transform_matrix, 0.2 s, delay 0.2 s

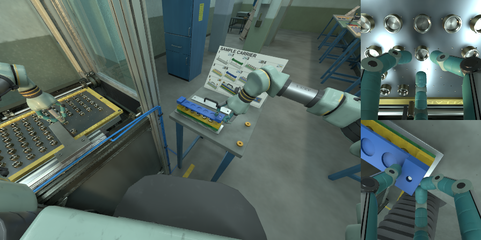R 542 -144 99, 10 28 -96, -51 -81 -29, 21, tips 0 -39 152, 7 4 140, -6 4 139. L 444 693 79, 0 -1 -100, 100 3 0, 32, tips 0 24 147, 20 -12 146, -21 -12 147. Base. Head 8 47. Camera 105 13 534, 67 9 -73, 14 -99 0
right matrix: 0.855 -0.509 0.097 0.542 -0.514 -0.811 0.277 -0.144 -0.062 -0.287 -0.956 0.099; gripper: 0.021; thumb: 0.000 -0.039 0.152; index: 0.007 0.004 0.140; middle: -0.006 0.004 0.139
left matrix: -0.030 1.000 0.001 0.444 1.000 0.030 -0.007 0.693 -0.007 0.001 -1.000 0.079; gripper: 0.032; thumb: 0.000 0.024 0.147; index: 0.020 -0.012 0.146; middle: -0.021 -0.012 0.147
base: 0.000 0.000 0.000
head: 0.140 0.821

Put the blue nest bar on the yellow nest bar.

right matrix: 0.856 -0.507 0.102 0.541 -0.513 -0.806 0.296 -0.144 -0.068 -0.306 -0.950 0.073; gripper: 0.006; thumb: 0.000 -0.023 0.149; index: 0.006 -0.001 0.138; middle: -0.001 -0.007 0.134
left matrix: -0.030 1.000 0.001 0.444 1.000 0.030 -0.007 0.692 -0.007 0.001 -1.000 0.079; thumb: 0.000 0.023 0.146; middle: -0.021 -0.011 0.147
head: 0.138 0.821
